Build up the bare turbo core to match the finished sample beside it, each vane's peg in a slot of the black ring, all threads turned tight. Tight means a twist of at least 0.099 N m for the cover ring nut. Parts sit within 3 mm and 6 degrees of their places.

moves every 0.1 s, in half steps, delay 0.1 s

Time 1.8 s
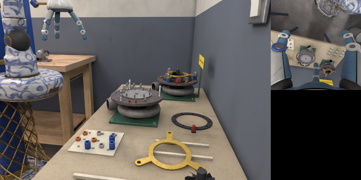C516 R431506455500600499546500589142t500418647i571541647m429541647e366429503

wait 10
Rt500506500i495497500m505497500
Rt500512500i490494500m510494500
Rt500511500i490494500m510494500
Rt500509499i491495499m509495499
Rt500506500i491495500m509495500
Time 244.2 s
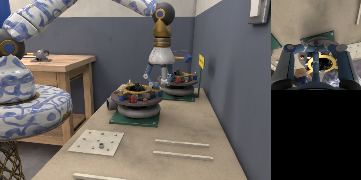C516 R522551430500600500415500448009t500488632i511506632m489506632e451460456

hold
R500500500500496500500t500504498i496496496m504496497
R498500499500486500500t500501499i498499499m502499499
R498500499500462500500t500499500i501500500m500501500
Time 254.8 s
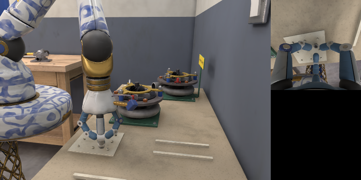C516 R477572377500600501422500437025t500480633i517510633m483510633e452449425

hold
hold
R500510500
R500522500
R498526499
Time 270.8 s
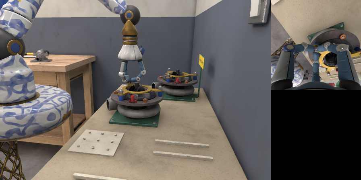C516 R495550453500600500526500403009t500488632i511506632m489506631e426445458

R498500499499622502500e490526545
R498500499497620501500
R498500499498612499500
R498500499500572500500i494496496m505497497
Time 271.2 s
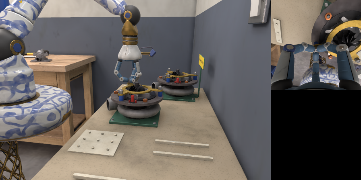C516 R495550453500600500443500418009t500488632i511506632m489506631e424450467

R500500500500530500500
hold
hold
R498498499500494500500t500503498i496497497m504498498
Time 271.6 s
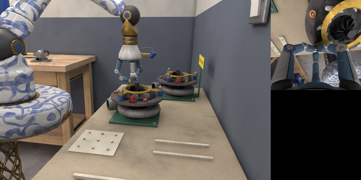C516 R495550453500600500426500433009t500488632i511506632m489506632e424451469

R498498499500486500500t500501499i499499499m501499499
R500500500500462500500t500499500i500501500m499500500
R500500500500436500500t500499500i501501500m499501500
R500500500500410500500t500498500i502501500m498502500e506482470
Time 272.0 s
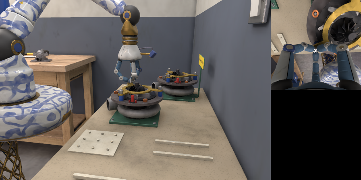C516 R495550453500600500446500416012t500486632i511507632m488506632e424449466

R498498499502392501500t500498500
R500498500503384499500i502500500
R500498500501382498500
R500500500501382498500e508484467
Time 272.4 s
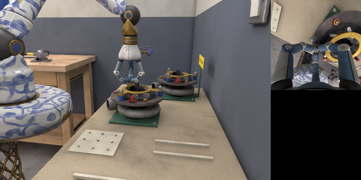C516 R495550453500600500523500403016t500484632i514507632m486508632e426444457

R500500500500382500500t500499500i501501500
R500500500500382500500m499501500
R500498500500380500500
R501498498502382501500
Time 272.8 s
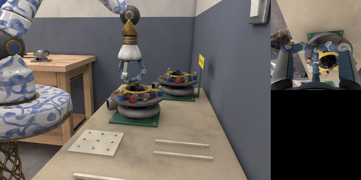C516 R495550453500600500588500453017t500483632i515508632m486508632e428442450

R500500500502382501500
R500500500500382500500e508494477
R498500499500382500500
R498500499500382500500
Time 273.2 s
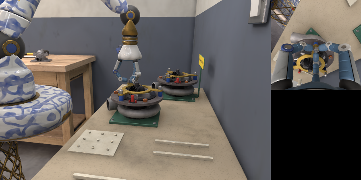C516 R495550454500600499594500535018t500483632i515508632m485509632e429440445

R501500498502380501500
R500498500502382501500
R500498500500382500500e504496482
R500500500500382500500
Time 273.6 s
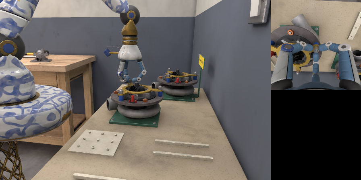C516 R495550453500600500536500593018t500483632i515508632m485509632e431439440

R499500502500380500500
R500500500500382500500
R500498500502382501500
R500498500502382501500
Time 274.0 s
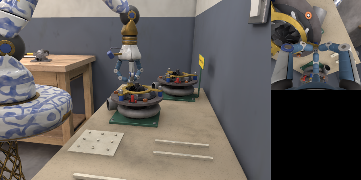C516 R495550454500600500453500588018t500483632i515508632m485509632e432438435

R500500500502382501500e504498484
R498500499500382500500
R500500500500390500500
R501500498501428498500
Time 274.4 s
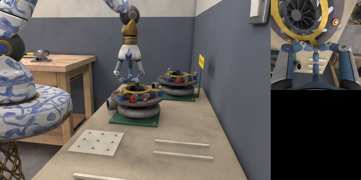C516 R495550454500600500403500525018t500483632i515508632m485509632e434438432

hold
R498500499500496500500
hold
R500500500
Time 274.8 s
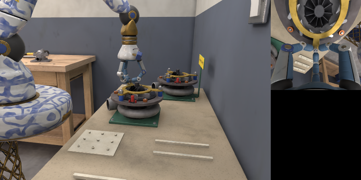C516 R495550453500600500401500512018t500483632i515508632m485509632e434438431

Rt500503500i498499500m502499500
Rt500505500i496498500m504498500
R502498501500504500500
R502498501500518500500t500499500i496498500m504498500
R500500500500536500500i498499500m504498500
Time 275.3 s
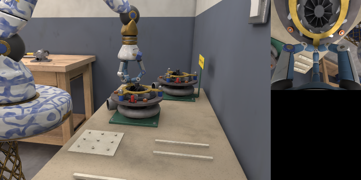C516 R495550454500600500402500518011t500486633i512507633m489507632e434438431

R498500499500570500500t500502498i498499498m501499498
R500500500500600500500t500505497i495498496m504497496
R500500500500618500500t500507497i493496495m506496495e491502524
R500500500500620500500
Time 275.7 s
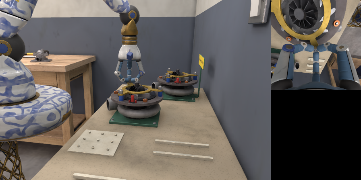C516 R495550454500600500424500565010t500487632i511506632m490507632e433438434

R500498500498622499500
R500498500500622500500i494497496
R500500500500620500500
R500500500499620502500
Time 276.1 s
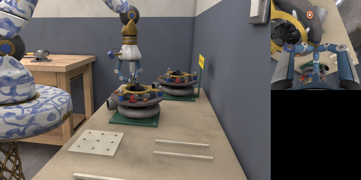C516 R495550454501600500511500599009t500488632i510506632m490507632e431439438

R500500500499620502500e494504528
R500500500500622500500
R500500500498622499500
R501500498498622499500
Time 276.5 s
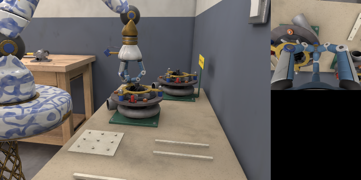C516 R495550454500600500577500564009t500488632i510506632m490507632e430440444

R501500498500620500500
R498500499500622500500e491510531
R500500500499622502500
R500500500500622500500
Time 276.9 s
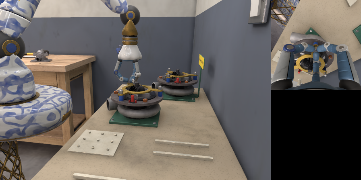C516 R495551453499600500596500472009t500488632i510506632m490507632e428441449

R501500498500620500500
R501500498500620500500e491514537
R500500500497620501500
R500500500498620499500
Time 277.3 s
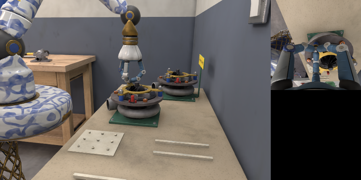C516 R495551453499600500541500409009t500488632i510506632m490507632e427444457

R500500500500620500500
R500500500500622500500
R500500500499620502500e489528547
R500500500498612499500
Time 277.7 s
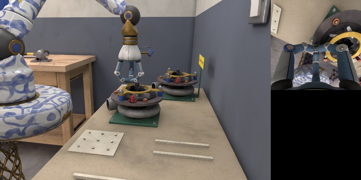C516 R495551453500600501467501406009t500488632i510506632m490507632e425448465

R500500500498572499500
R500500500500528500500t500505496i494497496m506497496
hold
R501498498500500500500t500504497i495498497m505498497
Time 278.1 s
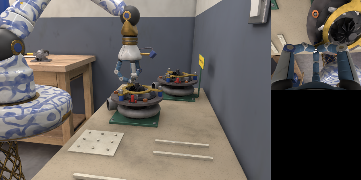C516 R495551453500600501430500428009t500488632i510507632m490507632e424451468

Rt500502498i497498498m503499498
R501500498500496500500t500501500i499499500m501499500
R500500500500486500500t500499500i501500500m500499500
R500500500500464500500t500499500m499500500
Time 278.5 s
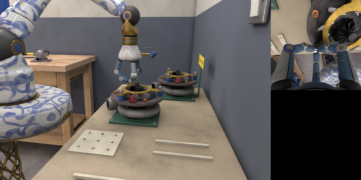C516 R495551453500600500436500423011t500487632i511507632m489507633e424451468

R500500500500438500500t500498500i502501500m499501500
R500500500500410500500t500498500i502501500m498502500
R500500500500392500500m499502499
R500498500502384501500m499501499e509478463
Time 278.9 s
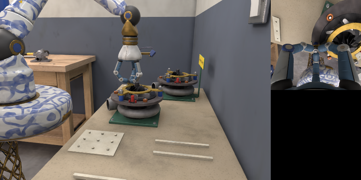C516 R495551453500600500486500401015t500485632i513508632m487509632e425447461

R500498500502382501500
R498500499500384500500t500499500i501500500
R498500499501384498500
R500500500503382499500i501500500m499499501
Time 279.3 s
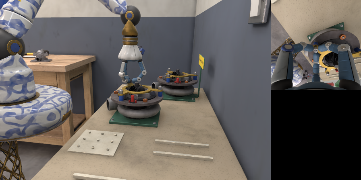C516 R495551453500600500572500431017t500484632i514508632m486509632e427443454

R501498498502382501500i501500500e508490471
R500498500500384500500
R499500502500382500500
R500500500500382500500
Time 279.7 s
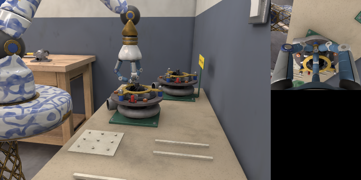C516 R495551453500600499600500508017t500484632i514508633m485508633e429441447

R501500498500382500500
R498498499502384501500
R498500499502382501500
R500500500500382500500e504498482
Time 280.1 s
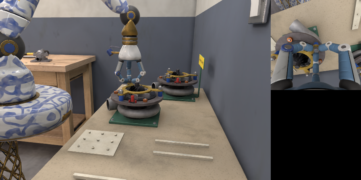C516 R495551453500600500568500573017t500484632i514508633m485508633e431439441

R500500500500382500500
R499498502500382500500
R501498498502384501500
R500500500502384501500
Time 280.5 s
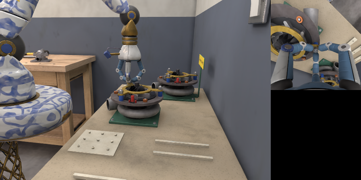C516 R495551453500600500492500600017t500484632i514508633m485508633e432439437

R500500500500382500500
R500500500500382500500e503498486
R498500499500382500500
R498500499502384501500
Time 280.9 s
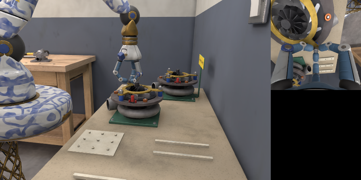C516 R495551453500600500420500560017t500484632i514508633m485508633e433439434

R501498498502390501500
R500498500500430500500
R500500500501472498500
hold
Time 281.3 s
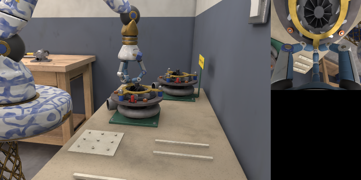C516 R495551453501600500401501511017t500484632i514508633m485508633e434438431

hold
Rt500502500i498499500m503499500
R499500502500504500500t500505500i496498500m505498500
R500500500500518500500m505497500
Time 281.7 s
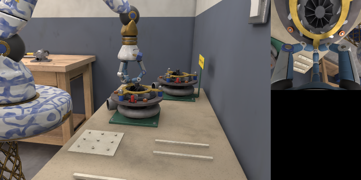C516 R495551453501600500401501513012t500486632i512507633m488507633e434438431

R500500500500536500500t500502501i496498500m505497500
R500500500499570502500t500498500i496497500m500499499
R500500500499602502500t500501498i498499498m502498497
R500500500500618500500t500504497i496498496m505496495e493500525
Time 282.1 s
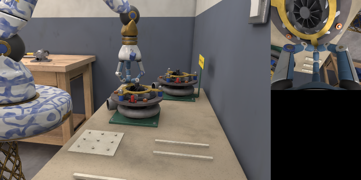C516 R495551453500600500417500556011t500486633i511505633m489507633e433438433

R500500500498620499500t500507496i493497494m508494494
R500500500498622499500t500506497
R501498498500622500500
R501498498500622500500i494497496m507495495
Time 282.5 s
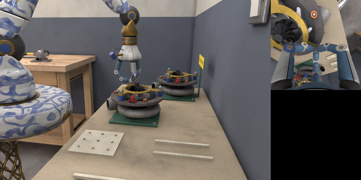C516 R495551453501600500500500600009t500488632i510506632m489507633e432438437

R501498498500620500500
R500500500500620500500e492506529
R500500500499622502500
R500498500499622502500
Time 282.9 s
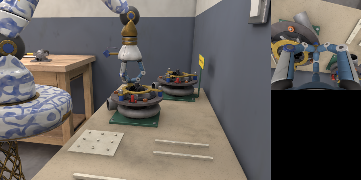C516 R495551453500600500576500565009t500488632i510506632m490507633e430440442

R501498498500620500500
R501500498498620499500
R501500498497620501500e493510531
R501500498500622500500
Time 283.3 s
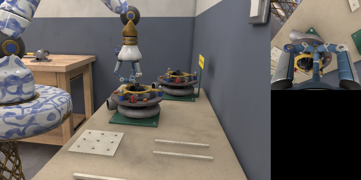C516 R495551453499600499600501495009t500488632i511506632m490507632e429441448

R500500500500622500500
R501498498500622500500e492512535
R500500500500620500500
R500500500498620499500
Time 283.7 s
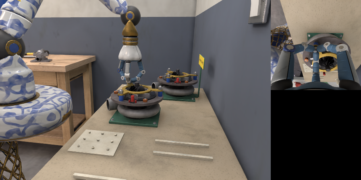C516 R495551453500600500561500421009t500487632i511506632m490507632e427443455

R500500500500622500500
R500500500500620500500
R500500500500620500500e490526545
R500500500499622502500m506494496
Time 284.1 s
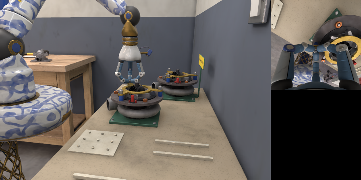C516 R495551453500600501468501405009t500488632i510506632m490507633e425447462

R502500501499612502500
R502500501498572499500
R502498501498528499500
hold
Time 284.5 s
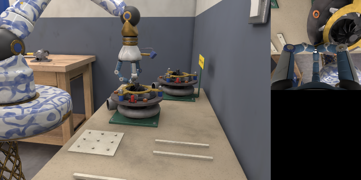C516 R495551453500600500431500428009t500488632i510506632m489507633e424451468

hold
R500500500500494500500t500503498i495497497m505495496
R500498500500486500500t500501499i498499499m502498499
R500498500500462500500t500499500i501500500m499500500
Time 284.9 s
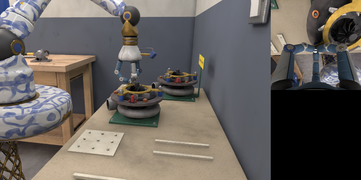C516 R495551453500600500434500425009t500487632i510506632m489506633e424451468

R500500500500436500500t500499500i501501500m499501500
R500500500500410500500t500498500i502501500m499501500
R500500500500392500500t500497500i502501500m498502500e508478465
R500498500502384501500i503501499
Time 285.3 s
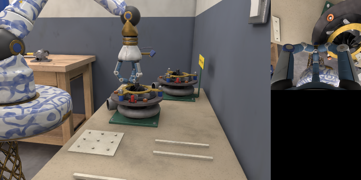C516 R495551453500600500487500401015t500485632i512508633m486508634e425447462

R500498500502382501500m498502499
R501500498503382499500i501500500m499501499
R498500499501382498500e507486469
R498498499500382500500
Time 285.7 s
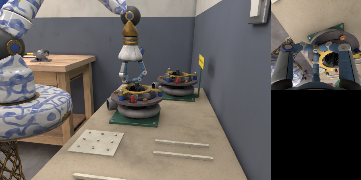C516 R495551453500600500573500432018t500484632i514508632m485509633e427443454

R500498500500382500500m500499500
R502500501502382501500t500499500i501500500
R500500500502382501500
R500500500500382500500
